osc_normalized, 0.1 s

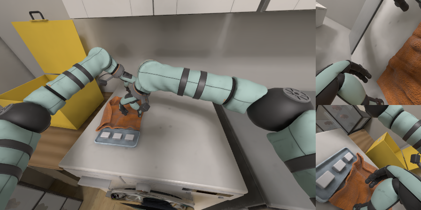R 531 154 162, 7 -2 -100, 17 99 -1, 48, tips 13 9 104, 18 70 106, 3 70 105. L 696 187 162, 25 3 -97, -11 99 0, 48, tips 13 -9 105, 18 -70 105, 4 -69 105. Base. Head 6 24. Camera 246 11 469, 74 10 -66, 10 -99 -3

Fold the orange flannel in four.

[-0.008, 0.031, -0.035, 0.019, 0.005, 0.088, -0.19, 0.000, 0.000, 0.000, 0.000, 0.000, 0.000, 0.000, 0.000, 0.000, 0.024, -0.010, -0.033, -0.012, -0.011, -0.063, -0.18, 0.000, 0.000, 0.000, 0.000, 0.000, 0.000, 0.000, 0.000, 0.000, 0.000, 0.000, 0.000, 0.000, 0.000]
